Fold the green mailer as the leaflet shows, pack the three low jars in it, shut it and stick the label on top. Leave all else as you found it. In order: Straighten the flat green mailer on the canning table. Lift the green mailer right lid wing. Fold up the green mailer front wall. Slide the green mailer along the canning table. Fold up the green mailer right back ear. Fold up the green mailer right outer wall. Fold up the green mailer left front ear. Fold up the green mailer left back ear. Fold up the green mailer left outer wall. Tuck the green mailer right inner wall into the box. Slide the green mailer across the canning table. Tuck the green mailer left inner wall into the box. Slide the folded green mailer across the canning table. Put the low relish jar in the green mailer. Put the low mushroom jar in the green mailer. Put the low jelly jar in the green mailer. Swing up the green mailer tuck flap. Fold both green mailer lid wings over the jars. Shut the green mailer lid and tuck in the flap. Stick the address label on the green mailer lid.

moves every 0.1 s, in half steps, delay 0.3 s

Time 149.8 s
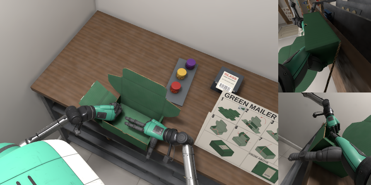C558 R521779365467591523418460541096t599487586i527646594m504656600r491527581l484531572e558744264 L489774394538550578410500543000t511462624i523450626m504449624r490457556l478459551e381752322

hold
Lm499508495
hold
hold
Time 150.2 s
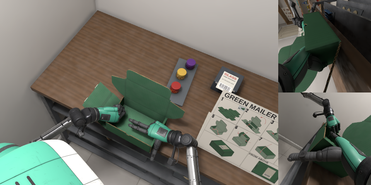C558 R524779364467592523418460541096t599487585i527646594m504656600r491528581l484531572e559743262 L492774393538549578410500543000t511462624i523450626m507449624r490457556l478459551e385755321

Rt499500502i499495506m500499502r500501506l499501505
Rt497499503i498491510m500491510r499504509l499503507
Rt496498504i497494507m500490511l497503507
Rt496498503i497490509m499489510r498506509l497504507
Rt497500504i498490509m499489510r499506509l497504507
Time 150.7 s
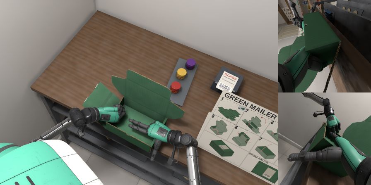C558 R524780364468592523418461541096t598487587i526641600m504653603r491529587l483532576e559743262 L492774393538549578410500543000t511462624i523450626m507449624r490457556l478459551e385755321

Rt497500503i499489508m500488509r499507508l498505507
Ri499489508m500488509r500507508l498506507
Rt498500502i499488507m500487508r500508508l499506506
Ri499488506m500487507r500508507l499507506
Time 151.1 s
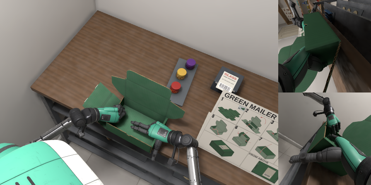C558 R525780364469592523418462542096t593485591i523629610m503638617r489536598l480537585e560743262 L492774392538549578410500543000t511462624i523450626m507449624r490457556l478459551e385755321

Ri499488506r500509507l500507506
Ri499488505m500493503r500509506l499507505
Ri500488504m500495501r500510506l499508505 Lt502471487
Rt500501500i500487504m500496501r500510505l499508505 Lt501478491i497512495m499507497
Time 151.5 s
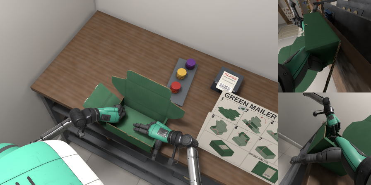C558 R525780364469592523418462542096t592484592i522614619m503622626r489547607l478546593e560743262 L492774392538549578410500543000t511462624i523450626m507449624r490457556l478459551e385755321

Ri500489503m500496501r499511505l499509504 L503502499t500492498i499504499m499502499
Ri499491503m500495501r499511504l499507503 L503500499t500501500i500499500m500499500
Rr499511504l499505503 L502500501i500499500m500499500
Rt501500500i500497500m500497500r500508503l499503502 L502498501t500501499i500497500m500498499
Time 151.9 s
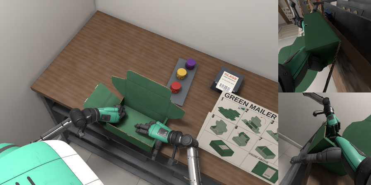C558 R525780364469592523418462542096t592484591i522601624m503617628r489558614l477555599e560743262 L492774392538549578410500543000t511462624i523450626m507449624r490457556l478459551e385755320

Rt501500499m500497500r500506503l499503502 L502496501t500501499i500497500m500498499
Rt501501500m500496500r500504502l500503502 L502494501t500505500i499493500m500494500r500501501l500501501
Rm500496500r500504502 L502490501t502510500i500487500m500488501r500500503l501502503
Rt499501501m500496500r500504502l500503502 L501486503t503514500i500486500m500484501r500502506l501502505
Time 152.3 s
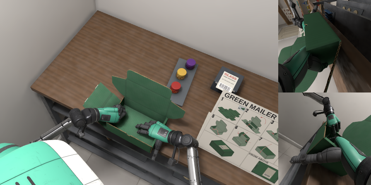C558 R525780364469592523418462542096t593484591i521593626m504612628r488570619l476561602e560743262 L492773392538548579410500544002t511465624i523447626m507447624r490457556l478459551e385755320

Rt499500501m500496499r500504502 L501476503t503514500i501486499m499484501r500501503l501501503
Rt498500502m500496500l499503502 L502466501t502508501i501489500r501503504l500500502
Rm500496499l499503502 L502454501r500502503l500500502
Rt499501501m500495499l500503501 L502442501r500501503
